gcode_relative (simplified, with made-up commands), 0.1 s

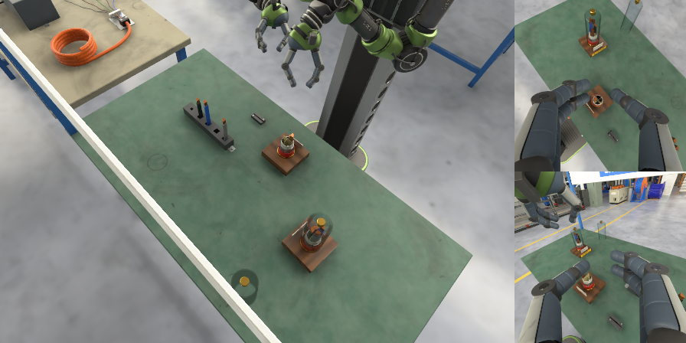R 416 -108 361, 73 62 -28, 65 -76 0, 29, tips 0 -24 146, 12 23 147, -12 23 147. L 478 73 379, 43 44 -79, 73 -68 2, 29, tips 0 24 146, 12 -22 146, -12 -23 146. Base. Camera 1062 469 1039, -37 -35 -86, -72 69 3

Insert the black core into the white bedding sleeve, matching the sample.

T1 G91 G1 X3.4 Y-2.8 Z-3.2 A0.0 B0.4 C0.0 S29.2
